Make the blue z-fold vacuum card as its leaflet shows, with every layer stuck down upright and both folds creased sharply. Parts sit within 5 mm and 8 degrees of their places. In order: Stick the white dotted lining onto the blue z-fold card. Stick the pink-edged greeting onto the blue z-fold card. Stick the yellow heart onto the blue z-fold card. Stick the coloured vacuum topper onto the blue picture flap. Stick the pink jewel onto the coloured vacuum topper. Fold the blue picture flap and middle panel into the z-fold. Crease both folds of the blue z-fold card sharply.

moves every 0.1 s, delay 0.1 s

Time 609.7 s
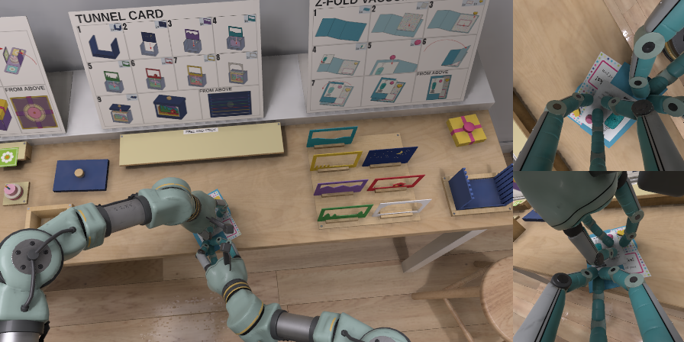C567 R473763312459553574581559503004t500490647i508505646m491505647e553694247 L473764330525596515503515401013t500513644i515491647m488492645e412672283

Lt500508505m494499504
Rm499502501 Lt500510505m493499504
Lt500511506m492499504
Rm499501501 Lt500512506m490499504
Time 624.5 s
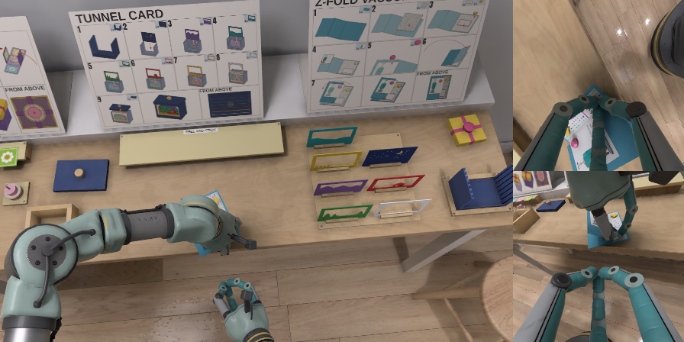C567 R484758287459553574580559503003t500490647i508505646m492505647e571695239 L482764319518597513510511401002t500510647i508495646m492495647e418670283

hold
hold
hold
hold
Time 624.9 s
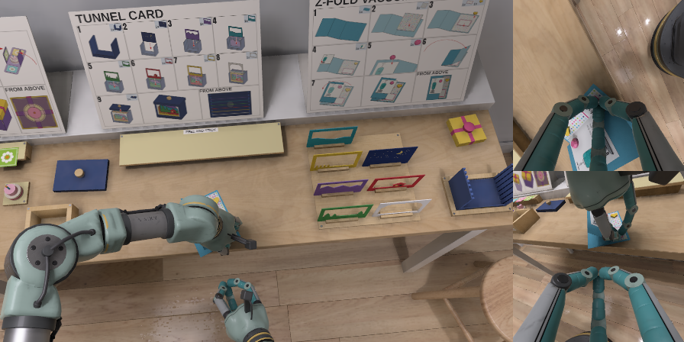C567 R484758287459553574580559503003t500490647i508505646m492505647e571695239 L482764319518597513510511401002t500510647i508495646m492495647e418670283

hold
hold
hold
hold
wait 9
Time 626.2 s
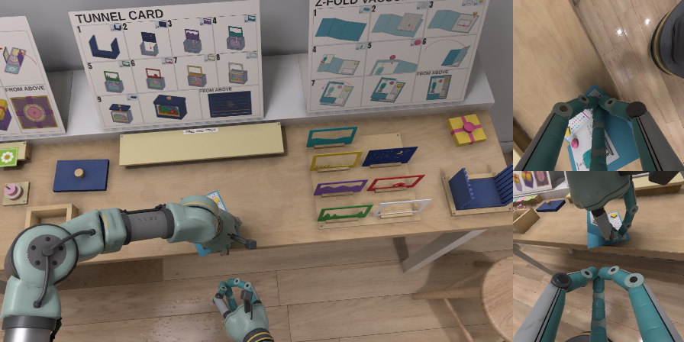C567 R484758287459553574580559503003t500490647i508505646m492505647e571695239 L482764319518597513510511401002t500510647i508495646m492495647e417670283

hold
hold
hold
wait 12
L502490501
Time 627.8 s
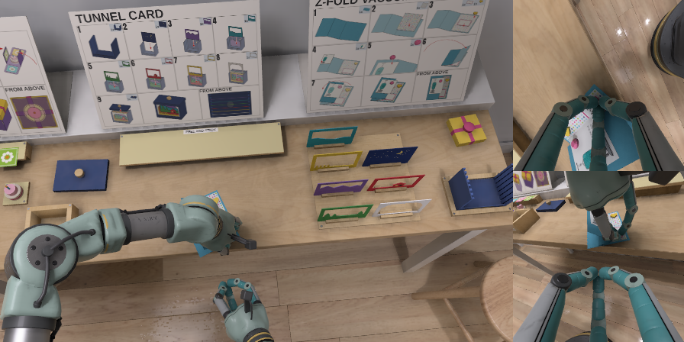C567 R484758287459553574580559503003t500490647i508505646m492505647e571695239 L482764319518597513510511401002t500510647i508495646m492495647e417670283

R500498499500501500500 L504481505
R499498502497504501500 L501474512501501499500
R498497505493507503500 L494473517501503498500
R497496508490511504500 L482477524502505497500
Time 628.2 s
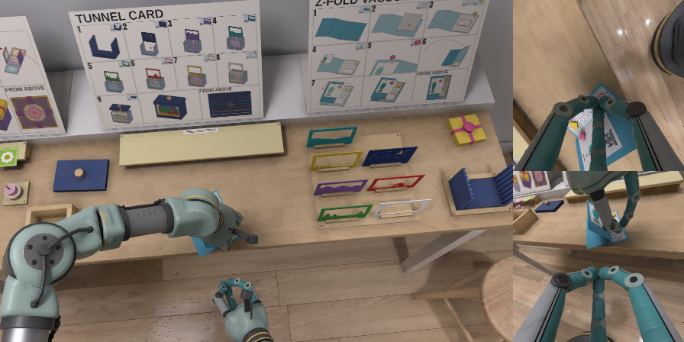C567 R484758288461555574580560498003t500490647i508505646m492505647e570695240 L483757322519597513509512401003t500510647i508495646m492495647e417667283

R497496510488513505500 L474481529502507497500
R496496511487515506500 L468484532502508497500
R496496511486515506500 L467486532502508496500
R497496512486515506500 L467489527502507496500
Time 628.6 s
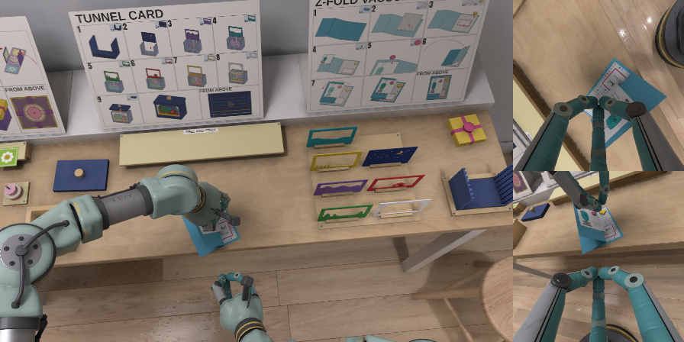C567 R483757292469563571573563476003t500490647i508505646m492505647e566693243 L473752333524596513501514401003t500510647i508495646m492495647e409669282

R497496511486515506500 L469495519502506497500
R497495512487515507500 L474502508
R497495511487515507500 L479508500
R498495512487515506500 L485512494
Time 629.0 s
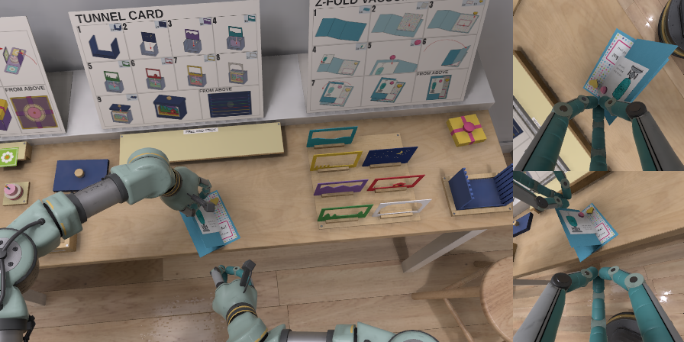C567 R482757296475571566564563456003t500490647i508505646m492505647e562690245 L465751338528595513496515401003t500510647i508495646m492495647e403671281

R498496512486515506500 L488512493
R498496512486515506500 L491512493
R498496512486515506500 L491513494
R498496512486514506500 L493514494
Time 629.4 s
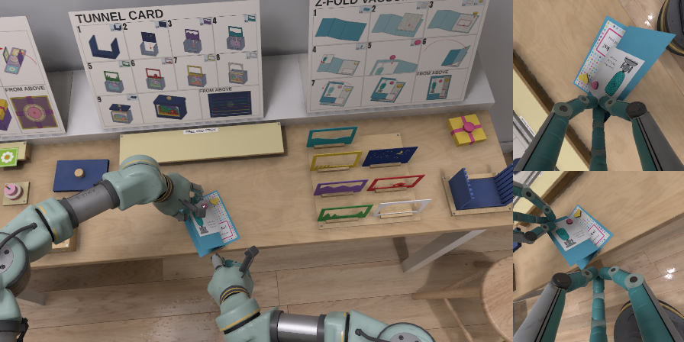C567 R482756300480579558550559436003t500490647i508505646m492505647e558686248 L460756337528595514496515401003t500510647i508495646m492495647e399674280

R498496511487514506500 L495515495e502509500
R498496510489513506500 L496515496
R498496507491510505500 L498514497
R499497504494506503500 L499509497
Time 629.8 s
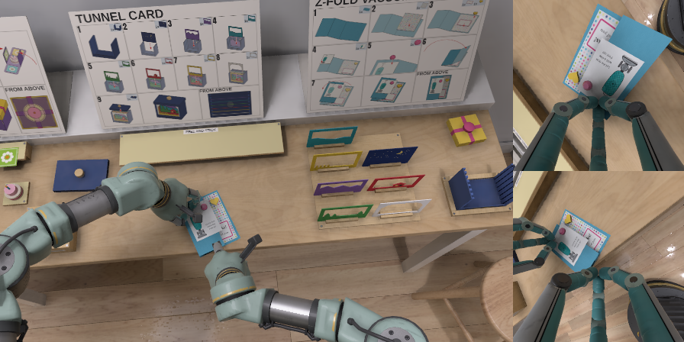C567 R481755304483586547533550420003t500490647i508505646m492505647e553682250 L458762335528595513496515401003t500510647i508495646m492495647e398677280

hold
hold
hold
hold
Lm499500499
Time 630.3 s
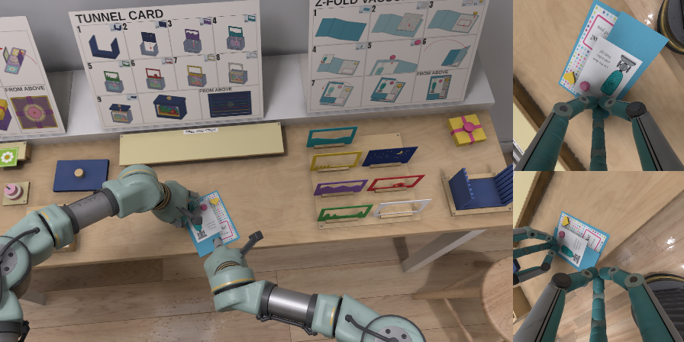C567 R481755305483588545531548418003t500490647i508505646m492505647e552682250 L458764335528595514496515401002t500509646i508495646m492495647e398678280

hold
R502499498
hold
hold
hold
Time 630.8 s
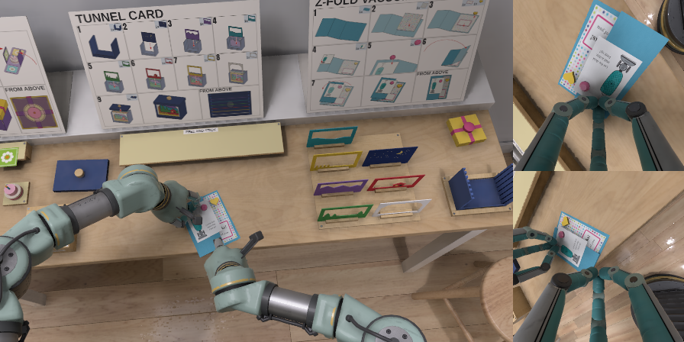C567 R481755305483588545531548418003t500490647i508505646m492505647e552682250 L458764335528595514496515401003t500509646i508495646m492495646e398678280

hold
R496502507
R492505516
R488508523 Lm500500501
R488510525
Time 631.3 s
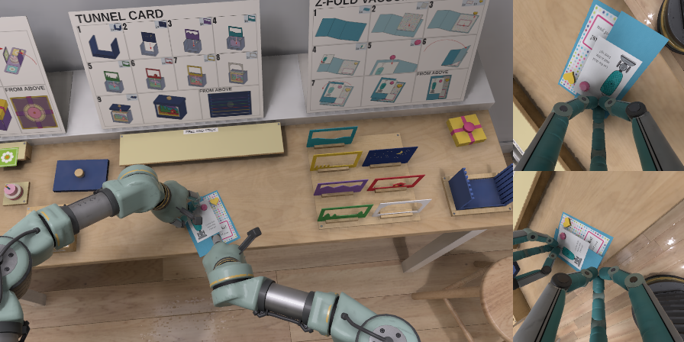C567 R479757309483588545531548418003t500490647i508505646m492505647e548683251 L458764335528595514496515401003t500509646i508495646m491495646e398678280

R490512520
R493514514 Lt500501501
R496514507
R498513503
